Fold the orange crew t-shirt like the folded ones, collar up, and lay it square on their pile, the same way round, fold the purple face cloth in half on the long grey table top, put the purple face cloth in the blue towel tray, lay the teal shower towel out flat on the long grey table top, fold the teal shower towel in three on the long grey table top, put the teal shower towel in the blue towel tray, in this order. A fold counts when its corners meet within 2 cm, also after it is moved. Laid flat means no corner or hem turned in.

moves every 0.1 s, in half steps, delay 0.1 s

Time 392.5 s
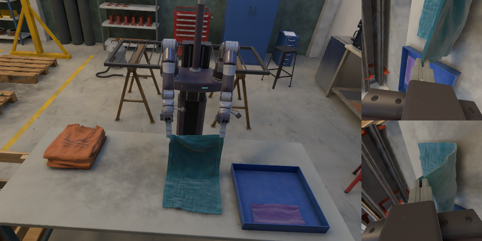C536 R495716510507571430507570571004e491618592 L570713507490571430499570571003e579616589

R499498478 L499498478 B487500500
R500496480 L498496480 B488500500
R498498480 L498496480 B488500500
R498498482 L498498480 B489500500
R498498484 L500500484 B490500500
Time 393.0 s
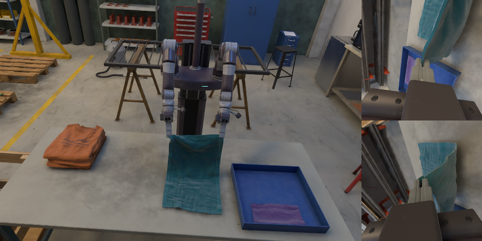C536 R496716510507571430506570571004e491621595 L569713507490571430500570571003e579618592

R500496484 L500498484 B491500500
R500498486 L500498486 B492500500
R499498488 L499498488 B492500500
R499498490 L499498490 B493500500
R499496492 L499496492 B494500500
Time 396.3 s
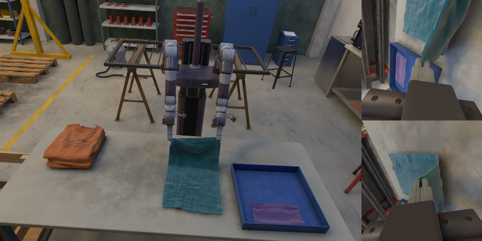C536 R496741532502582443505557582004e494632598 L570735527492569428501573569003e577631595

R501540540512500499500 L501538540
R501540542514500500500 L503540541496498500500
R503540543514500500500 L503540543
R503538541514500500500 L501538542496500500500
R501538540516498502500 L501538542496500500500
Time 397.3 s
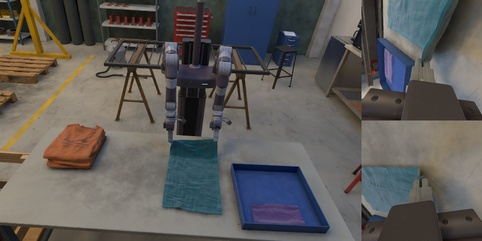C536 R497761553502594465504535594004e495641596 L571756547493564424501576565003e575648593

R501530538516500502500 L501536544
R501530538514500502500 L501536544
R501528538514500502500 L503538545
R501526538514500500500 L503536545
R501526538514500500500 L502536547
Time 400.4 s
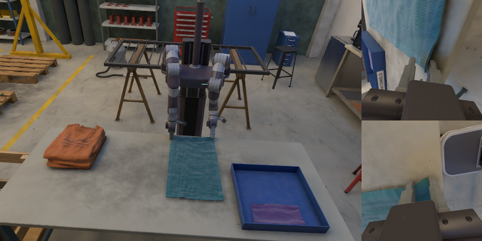C536 R499782587500600500504500600030e498655596 L573778583497564423503577564026e566679601

R501498508e500502504 L501496526
Re500500504 L501496526500500500504
R500492504 L501498526
R500484504 L501496524500500500503
R500478502 L502496520
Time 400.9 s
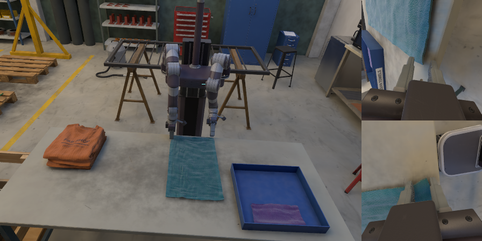C536 R499781588500600500504500600033e498654597 L573778591497564423502577564033e562681604

R502476502500500500503 L500498516500500500505
R502478502 L501500510
R500480502 L499500506
R500488502
L500498502
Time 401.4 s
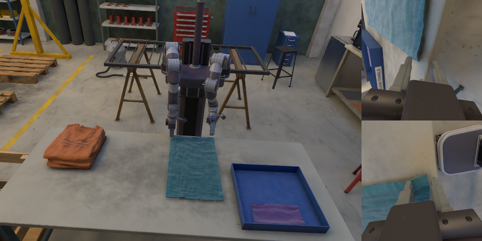C536 R499776588500600500504500600036e498649598 L573778593497564424502577564038e561682605

hold
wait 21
R500498504496498500500 L500500502500500500503
R499498506492496499506 L500500500500500500508
R499498508488494501500e500498500 L500502500
R499500510482492500508 L500504500498500500508
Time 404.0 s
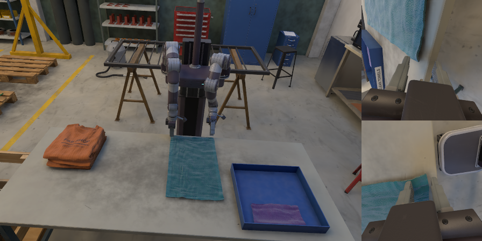C536 R499776589500600497502503600040e498649599 L573778593497564424503576564046e561682605

R499500512476488499500 L500506500
R498500514472488499507 L498506498500500500507
R498500514470492498500 L498506498
R498502514470494498507 L498506500500500500506
R499502512468496498500 L498508500
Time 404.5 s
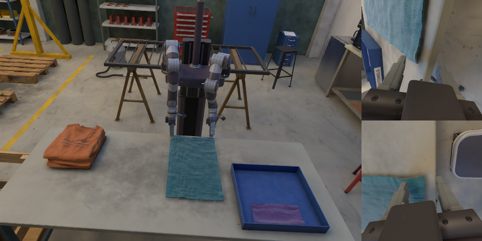C536 R498776592502597476494525597055e498650601 L573780592497564423503577564061e561683606

R501504512468500498507 L498508498500500500506
R501508512468502498500 L498506498
R501514510468504498506 L500506500500500500504
R501516508468504498500 L498508498
R503518506468504498504 L498508498500500500503
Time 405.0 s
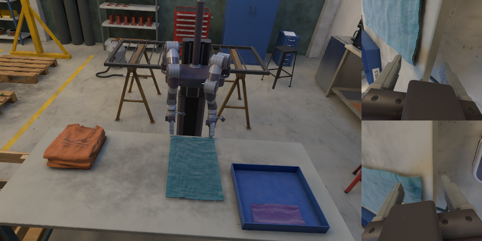C536 R498779595504584446495554584075e499665606 L572782591497564423503577564077e561685606

R504520502468506498500 L499508496
R502522496470508498503 L499508492
R502524486474510499500 L500512486
R502528480478512499500 L500514484
R502528480488510501500 L500518484
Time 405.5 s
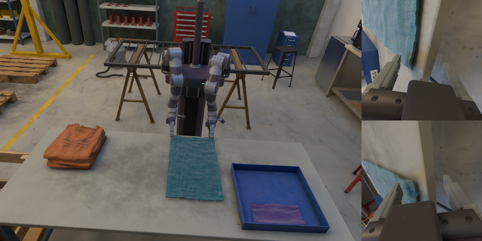C536 R498785593500567426501574567082e506683613 L572785588497564423503577564080e562687605

R502526484 L500520486
R501518490500502500500 L501516494
R500512498 L500510500
hold
R499502506 L500502504
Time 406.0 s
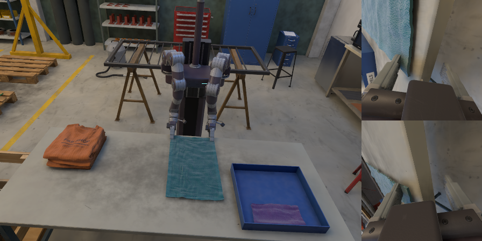C536 R499790590497564423503577564083e507688614 L572790586497564423503577564080e564690605

R501502510 L501500510
R500502516 L500500516
R499502522 L502500520
R499502524 L501500524
R501502526 L501500526
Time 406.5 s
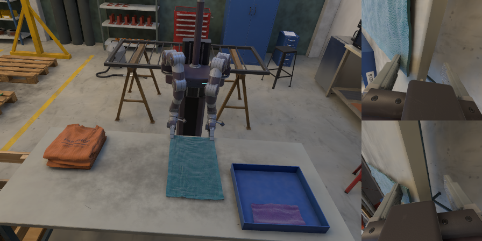C536 R499790592497563423503577563083e509688615 L572790588497564423503577563080e563691606

R501502528 L501500526
R501502528 L503500527
R501504528 L503500527
R501504524 L501500522
R500502520 L502500518
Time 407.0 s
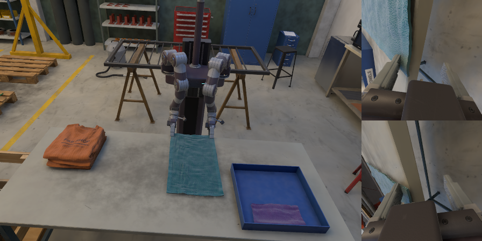C536 R499790599497563423503577563083e513690619 L572790595497564423503577564080e559693611

R500502516 L500500514
R501502512 L499500510
hold
L501500504
hold
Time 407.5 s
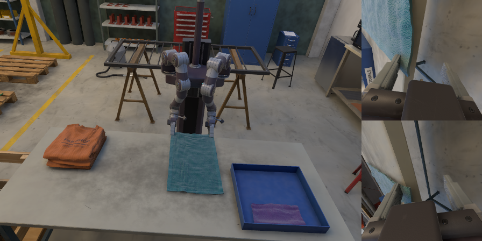C536 R499790601497563423503577563083e515691621 L572790597497564423502577564080e557694612

hold
R500492504502500500493 L502492502502500500495
R498482502502500500477e502484486 L502482498502500500479e505492493
R499478496 L501476492
R499480490504500500481 L499478490502500500482
R500478486502500500500 L498478484
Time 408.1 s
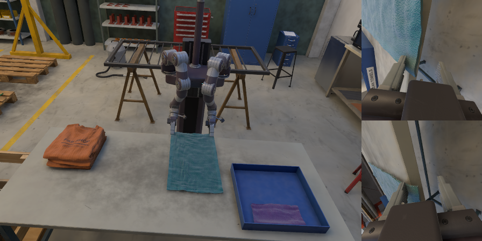C536 R499787601497564423503577564060e515688619 L572787596497564423502577564059e558691610

R498480486500500500486 L500480486500500500486
R499482488 L499482490
R499484494500500500490 L501484492498500500490
R500488498500500500490 L500488496498500500488
R500494502500500500491 L500494502500500500482
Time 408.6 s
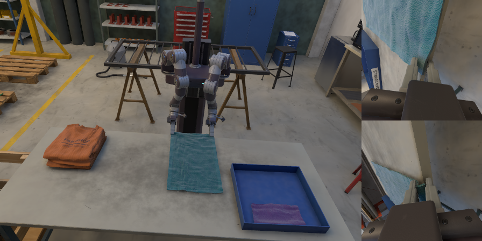C536 R499782597497564423503577564018e512682615 L572782593497564423502577564018e560685606

R501500506500500500491 L499500508
R501504508500500500495 L501506510
R499504506500500500495
hold
R500500504
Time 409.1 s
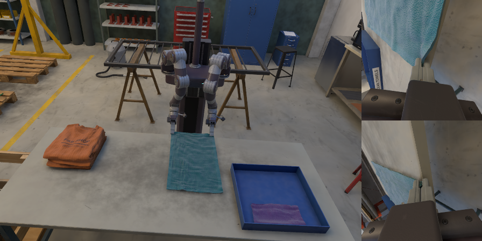C536 R499782598497564423503577564005e513682615 L572781593497564423502577564003e560686607

hold
R500500502500500500490
hold
hold
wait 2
B495500500
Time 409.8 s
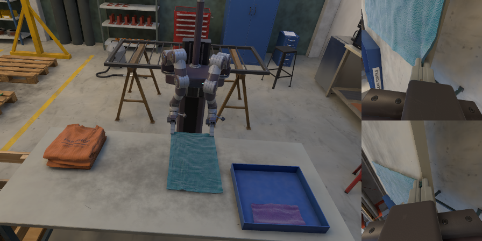C536 R499782598497564423503577564005e513683615 L572781593497563423502577563003e560686607

B483500500
L501502508 B470501500
B462501500
B466501500
B479500500
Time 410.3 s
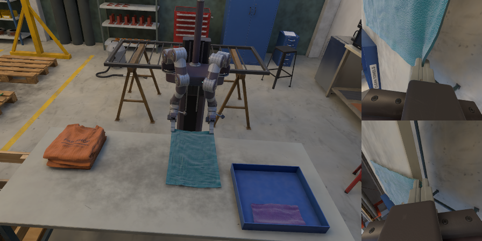C536 R500782611497564423503577564005e514683630 L573782607497564423502577564003e560686622

hold
hold
hold
hold
hold
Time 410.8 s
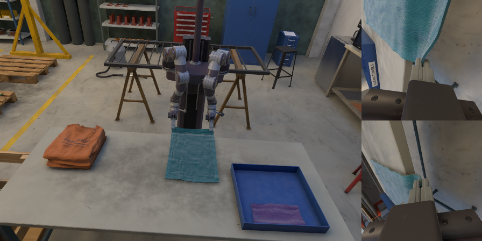C536 R500783613497565424503576565005e513683632 L573782609497565424502576564003e561686623

hold
hold
hold
hold
hold
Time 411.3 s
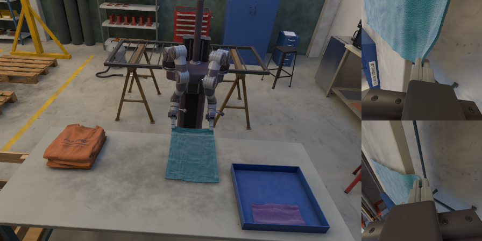C536 R500782614497564423503577564005e513683632 L573782610497564423502577564003e561686623

hold
hold
R500496502502500498500 L500496502502500500500
R500492502504498499500 L500492502504500502500
R500486500506498497500 L500486502507502505500
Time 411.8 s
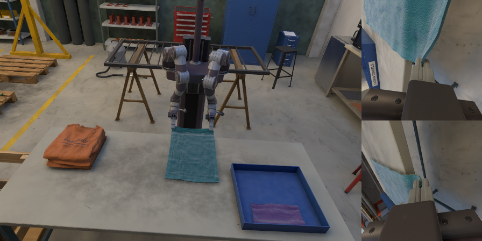C536 R500782614498565424503576565005e512681631 L573781610497565424502576565003e561684622

R500480502511498493500 L500480502511504505500
R500474502515496492500 L500474502515504508500
R500468502519494490500 L500468502519504508500
R500462504523496491500 L500462504523504507500
R499458506525496495500 L500458504526502503500
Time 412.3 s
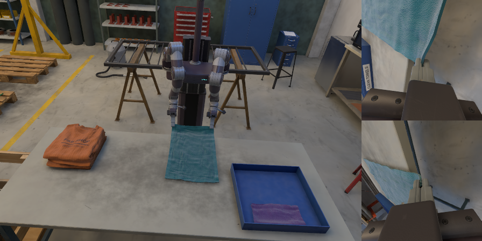C536 R500776614504573432506568573005e504671626 L573776610491573432500568573003e570675617

R499458506526498499500 L500458504526502499500
R499458506526500501500 L499458506527502497500
R501456506528500501500 L499458506527500495500
R501456508530500504500 L499458506529500495500
R499456508530500504500 L499456506529500495500
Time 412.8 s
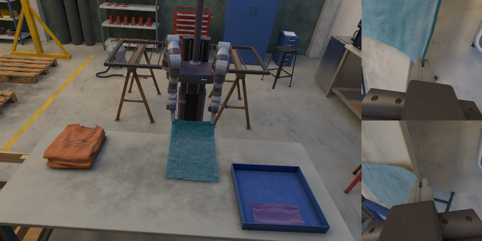C536 R500764615506588453505546588004e500644622 L573764611491588454502547588003e574647613

R501456506528500503500 L501456506527500493500
R501456506526500503500 L501456506525500493500
R501456506526500503500 L499456506525500495500
R501456506524500503500 L499458506523500497500
R499460506520500502500 L499462506521500496500
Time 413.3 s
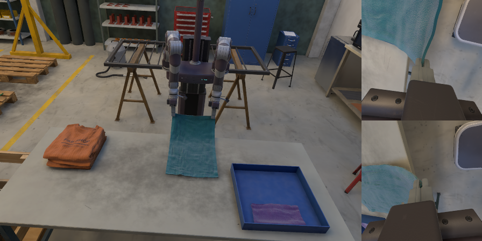C536 R500753617503596474504526596004e499628625 L573753613495596474503526596003e574629616

R500468504516500502500 L500470504517500496500
R502476502512500501500 L500476502512500497500
R502484502508500501500 L500482502508500499500
R500490504506500501500 L500490502
R500494502 L500496502502500500500
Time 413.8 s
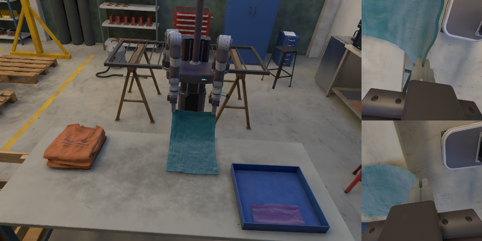C536 R500746617502599486504514599004e499619628 L573745613497599487504513599003e574619620

hold
hold
hold
hold
R500494502 L500494502
R500488502 L500488502
